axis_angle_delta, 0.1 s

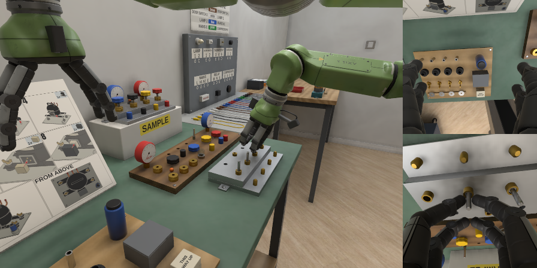R 416 -139 46, 35 0 -94, 0 100 0, 7, tips 18 -13 146, 18 11 147, -18 8 146, -18 -8 146. L 529 323 213, 0 0 -100, 0 -100 0, 126, tips 18 74 147, 18 -74 147, -18 -74 147, -18 74 147. Base. Camera 156 473 323, 55 -76 -35, -81 -59 0

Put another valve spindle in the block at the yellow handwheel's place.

right position: 0.0 0.0 0.0; gripper: 1.9; thumb: 0.0 -0.5 0.0; index: 0.0 0.7 -0.1; middle: 0.0 0.9 0.0; ring: 0.0 -0.8 0.0
left position: 0.0 0.0 0.0; rotation: 0.31 -0.95 0.01 0.1
base: 0.0 0.0 0.0
